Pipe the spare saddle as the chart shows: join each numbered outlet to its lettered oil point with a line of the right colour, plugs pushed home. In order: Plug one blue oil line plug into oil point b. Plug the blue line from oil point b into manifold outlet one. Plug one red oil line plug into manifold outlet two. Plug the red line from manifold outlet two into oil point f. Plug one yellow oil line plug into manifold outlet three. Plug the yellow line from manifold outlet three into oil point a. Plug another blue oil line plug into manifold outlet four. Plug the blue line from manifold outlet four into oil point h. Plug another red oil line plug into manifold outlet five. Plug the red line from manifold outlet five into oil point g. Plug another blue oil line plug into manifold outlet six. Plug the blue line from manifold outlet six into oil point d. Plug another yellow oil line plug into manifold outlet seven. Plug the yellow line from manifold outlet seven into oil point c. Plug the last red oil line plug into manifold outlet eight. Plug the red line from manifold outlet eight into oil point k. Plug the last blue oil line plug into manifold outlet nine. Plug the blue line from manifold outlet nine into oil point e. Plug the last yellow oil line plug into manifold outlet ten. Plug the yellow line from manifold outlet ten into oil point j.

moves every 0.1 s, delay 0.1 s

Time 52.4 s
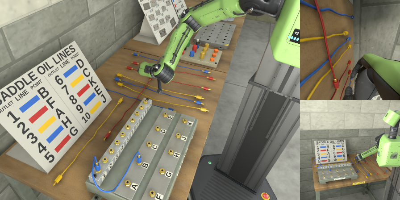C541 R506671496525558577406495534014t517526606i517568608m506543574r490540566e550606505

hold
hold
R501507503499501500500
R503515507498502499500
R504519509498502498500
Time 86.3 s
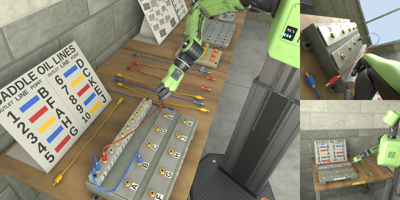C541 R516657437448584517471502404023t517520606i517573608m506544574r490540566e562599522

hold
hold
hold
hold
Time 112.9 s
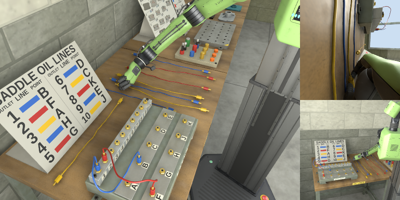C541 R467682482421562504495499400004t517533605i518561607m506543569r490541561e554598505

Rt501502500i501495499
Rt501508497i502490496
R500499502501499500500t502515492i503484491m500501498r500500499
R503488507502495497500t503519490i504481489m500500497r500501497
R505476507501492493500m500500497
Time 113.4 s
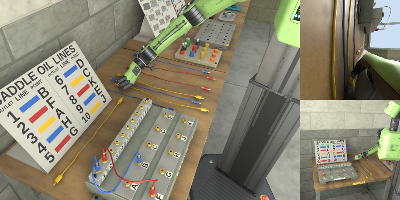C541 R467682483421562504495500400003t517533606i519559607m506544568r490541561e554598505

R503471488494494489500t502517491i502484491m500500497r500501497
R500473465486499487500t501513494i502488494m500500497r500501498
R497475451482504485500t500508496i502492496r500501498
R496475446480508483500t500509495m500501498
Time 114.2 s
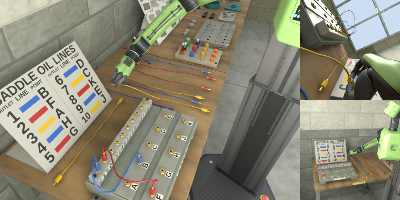C541 R467662453448582478483465408002t518534606i520558607m506545562r490543556e545584510

R499481446480515486500t503519489i500483489
R499484448480515487500
R499486451480516487500
R499488453481516487500
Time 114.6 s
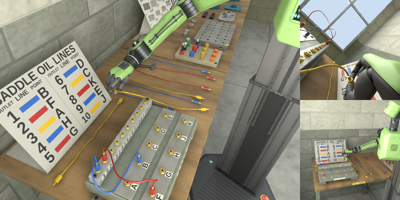C541 R467654429460584462455446428002t518535606i518558607m506545562r490543556e546592505

R500490454482516487500
R500492454482517486500
R499494455483517485500
R499495456484516484500t502517490i504484490
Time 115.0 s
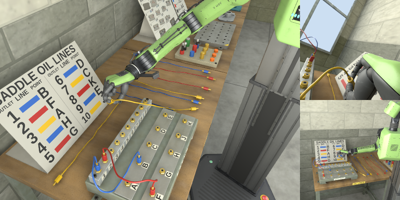C541 R468649409466579449429443459002t519535606i518558607m506545562r490543556e550606494

R501497457485516483500
R502498456486516481500t501514492i503487492
R503501456488515479500t501509495i502491495m500501499r500500499
R505504456490514479500t500510495
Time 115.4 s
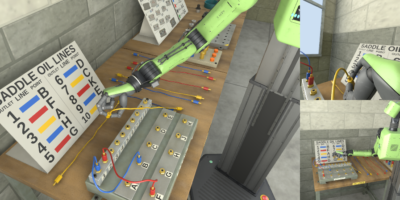C541 R468648390472574439410458490002t519535606i518558607m506545562r490543556e554618475

R506505458493513479500t501509495
R507504462495511480500t501510495m500500501
R507504470497508483500t500514493i502487493
R506504477498506487500t500513494i502488494
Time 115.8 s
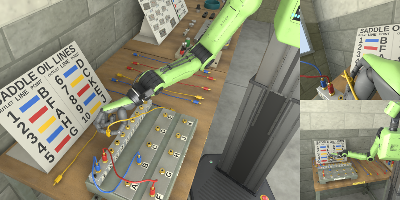C541 R471650372483574435401488512003t519534606i519558607m506546562r490543555e555623454

R504502488t500511495i501490495
R502501496500501498500t501510495i499491495
hold
Rr500500501
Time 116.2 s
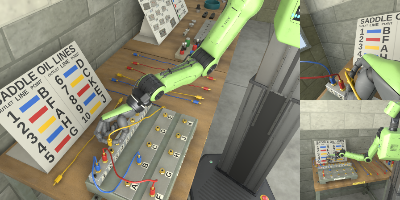C541 R473651366489574434402500517003t517534606i520558608m506546563r490543555e555623446

hold
hold
hold
R499500501
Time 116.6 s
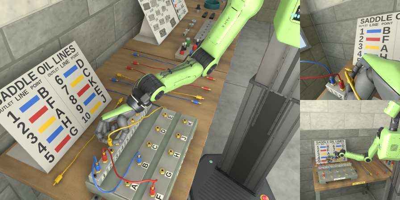C541 R473651366489574434401500517003t517534606i519558608m506546563r490543556e555623446

hold
hold
hold
hold
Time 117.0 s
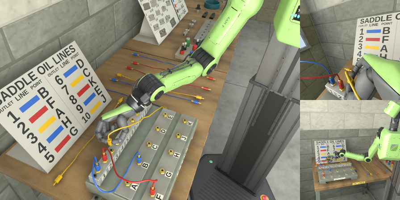C541 R473651366488574434402500517003t517534606i519558608m506546563r490543556e555623446

hold
hold
hold
hold
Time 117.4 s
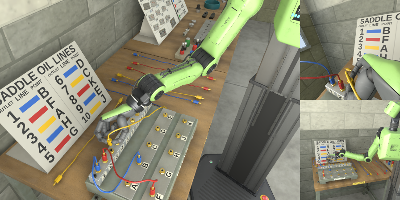C541 R473651366488574434402500517003t517534606i519558608m506546563r490543556e555623446

hold
hold
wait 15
R500501499495500502500
R500502499490500504500
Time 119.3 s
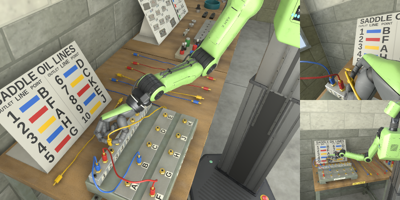C541 R473651366488574434402500517003t518534606i519558608m506546563r490543556e555623446

R501503500488500505500
R502502501488500504500
R501503501492500502500
R500505500497500501500
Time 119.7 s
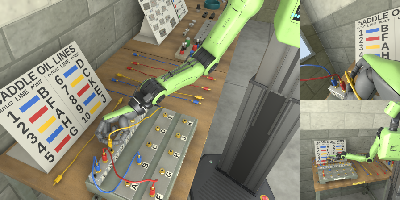C541 R473651365484562423402497518003t518534606i519558608m506546563r490543556e558624450

R500506499
R500505499
R500505500
R500506500500500500500
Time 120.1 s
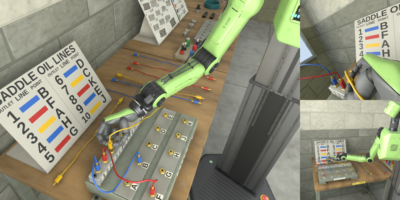C541 R473653365484560422402497518003t518534606i519558608m506546563r490543556e558625450

R500506500
R500506500501500500500
R501505500505499499500t501511495i502490495
R501504500509499498500t501513494i502488494
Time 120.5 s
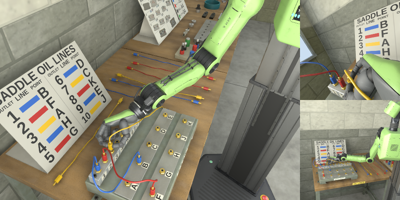C541 R473655365484560422402496517003t518534606i519558608m506546563r490543556e558625449

R500503500511499498500t501515492i502486492
R499503500512498498500t501517491i501485491
R499503500512498498500t501519489i501483489
R501503501511498498500t502520488i504481488
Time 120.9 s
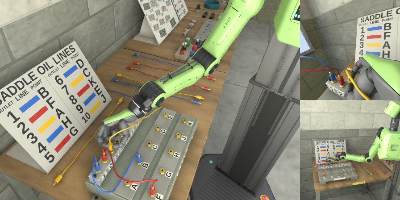C541 R473656365487571430401496514002t518534606i518558608m506546563r490543556e557624447

R502505502507498499500
R503508503503499499500
R503509503
hold
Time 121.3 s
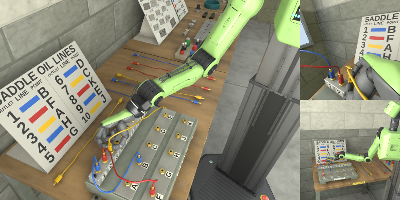C541 R473656365489577437401495511002t519535606i519558608m506546563r490543556e556623445

R502508503
hold
hold
R502504503497500501500
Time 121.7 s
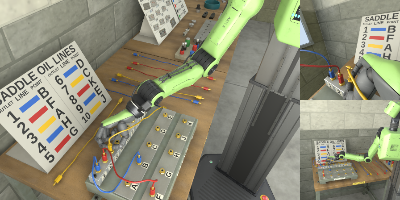C541 R473657365489577437401495511002t520535606i519558608m506546563r490543556e556623445

R501501502493500504500t501521487i504480486
R501502502494500503500
R501503502
R501504502i504479486
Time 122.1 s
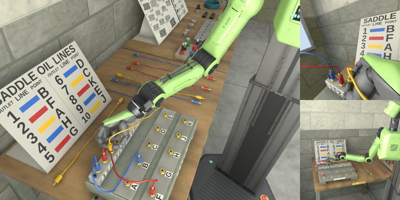C541 R473656365487572432401493511002t520535606i519558608m506546563r490543556e557624447

R501506501
R501508502
R502511503
R503513503501500499500
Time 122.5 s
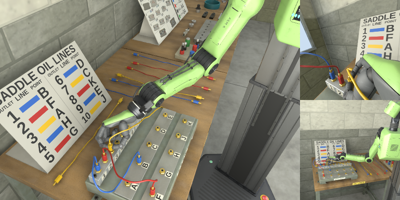C541 R473657365486571431401492511001t520536606i519558608m506546563r490543556e557624447

R503514503501500499500
R503516504
R503517504
R503516504
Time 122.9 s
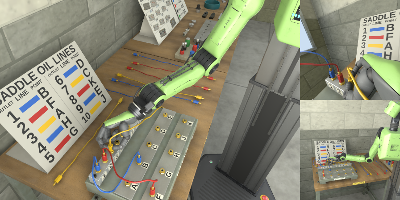C541 R473658365486570430401491511001t520536605i519559609m506546563r490543556e558624447

R503518504502500498500
R503519504
R503517504
R501511503502501497500
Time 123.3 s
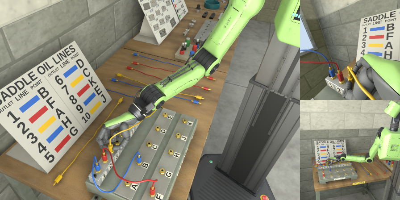C541 R473659365486570430401490510000t522537604i519560609m506546563r490543556e558624447

R499505501
R498502501
R498501501
R499505501
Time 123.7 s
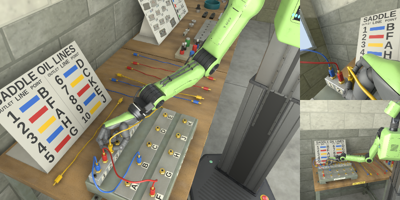C541 R473659365487571431401492511000t521537605i519559609m506546563r490543556e558624447

R501510502
R502514503
R502516503
R501512502
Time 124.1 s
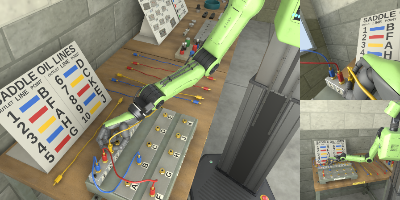C541 R473659365486570430401491511000t521537605i519559609m506546563r490543556e558624447

R500507502
R500506502
hold
hold
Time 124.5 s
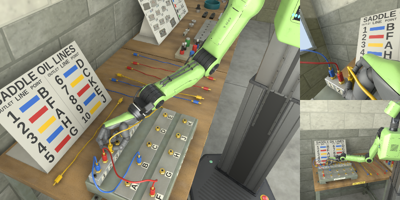C541 R473659365486571431401492511000t521537604i519559609m506546563r490543556e558624447

Rt499517491i503480486m500499501r500499501
Rt498507497i502491493m500499505r500498504
Rt496495502i499504498m500499507r500499505
Rt496490502i498508499m500498509r500498507
Rt495490501i497509499m500499508r500498507
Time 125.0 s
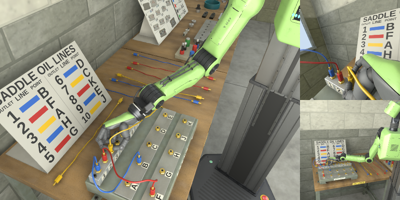C541 R473659366487571431401492511003t520535605i519561607m506544568r490542560e558624447

Rt498492501i498507500m500500505r500500502
Rt499497500i499502500r500500503
Rt500499500r500500504
R501499506r500499505
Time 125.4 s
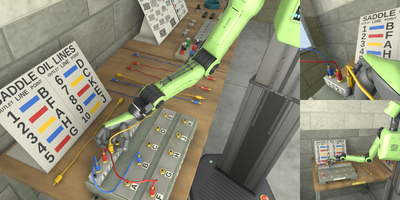C541 R473660366487572432401492511015t517526606i517569607m506544574r490541562e558624447

R503491518500501501500i500499500r500500505
R507488532500502501500r500500504
R513491544500502501500r500501500
R518496553r500500499
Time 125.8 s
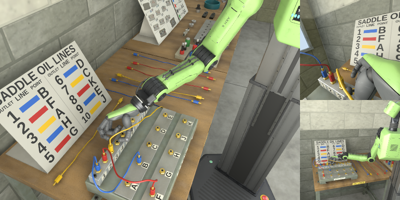C541 R475656376485572432401491513015t517526606i517568608m506544574r490540568e559625455

R520498557r500500498
R521496558502499500500
R521492556505498499500
R525488552509499497500
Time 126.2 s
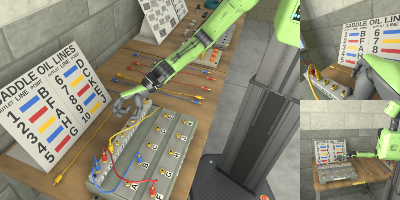C541 R484655400484574434401491513015t517526606i517568608m506544574r490540566e562618483

R532484546514502494500
R539486542517504492500
R544494541517506491500
R546503541516507490500
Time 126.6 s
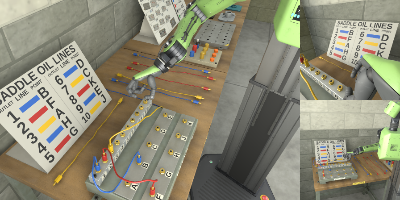C541 R498649421490586451401497515015t517526606i517568608m506544574r490540566e556598507

R545510541515507490500
R545514542514507490500
R545516542513507490500
R543515540512506490500
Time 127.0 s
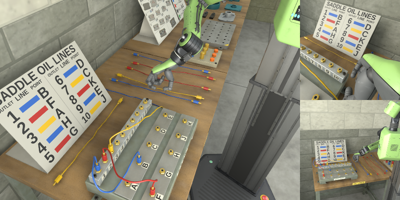C541 R517653438499595470403507525015t517526606i517568608m506544574r490540566e557586516

R540514537511505491500
R533512532510504492500
R527510526508503494500
R518506516505502496500
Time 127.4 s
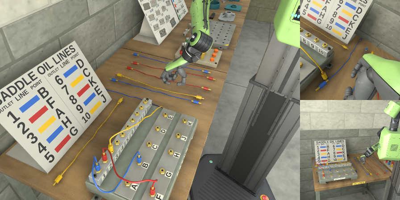C541 R532658454509598484407514533015t517526606i517568608m506544574r490540566e562581521

R509503507
hold
R501501500
hold
R500500500500500500500 B500500505
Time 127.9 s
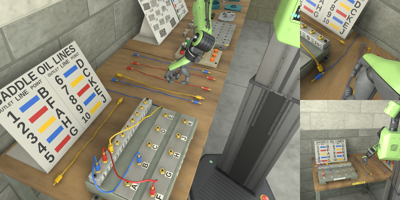C541 R535659457511598487408515535015t517526606i517568608m506544574r490540566e564580522

R500500500 B500500518
B500500537
B500500551
R500500498 B500500556
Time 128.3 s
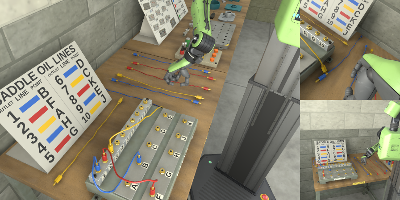C541 R534660452512598487406515530015t517526606i517568608m506544574r490540566e560580519

B500500551
B500500538
B500500519
R500500501
